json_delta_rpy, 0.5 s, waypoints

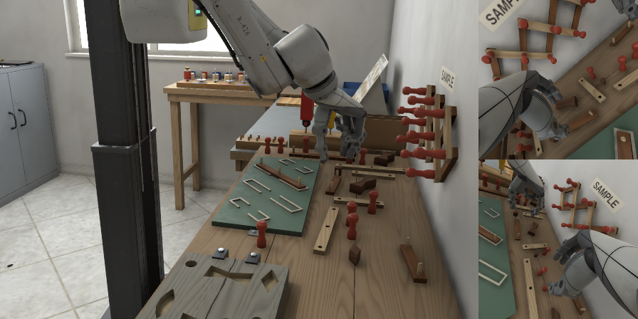R 486 -371 1003, 0 0 -100, 78 62 0, 46, tips 14 20 134, 26 82 136, 7 82 135, -11 44 71. L 508 -129 949, 0 0 -100, -97 23 1, 52, tips 13 -17 134, 25 -85 136, 7 -85 135, -11 -44 71. Camera 413 -1218 1275, -14 94 -33, 99 14 0

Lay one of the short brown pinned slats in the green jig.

{"right": {"position": {"x": 0.2, "y": 0.0, "z": 0.0}, "thumb": {"thumb_x": -0.3, "thumb_y": -0.2, "thumb_z": 0.0}, "index": {"index_x": 0.0, "index_y": 0.1, "index_z": 0.0}, "middle": {"middle_x": 0.0, "middle_y": 0.1, "middle_z": 0.0}, "ring": {"ring_x": 0.0, "ring_y": 0.0, "ring_z": 0.1}}, "left": {"position": {"x": 0.0, "y": -0.5, "z": -53.8}, "rotation": {"roll": -0.1, "pitch": 0.0, "yaw": 0.0}, "grip": 0.30, "thumb": {"thumb_x": 1.5, "thumb_y": -11.0, "thumb_z": 0.0}, "index": {"index_x": 0.0, "index_y": 11.1, "index_z": 0.0}, "middle": {"middle_x": 0.0, "middle_y": 11.2, "middle_z": 0.0}, "ring": {"ring_x": 0.1, "ring_y": 0.4, "ring_z": 0.0}}}
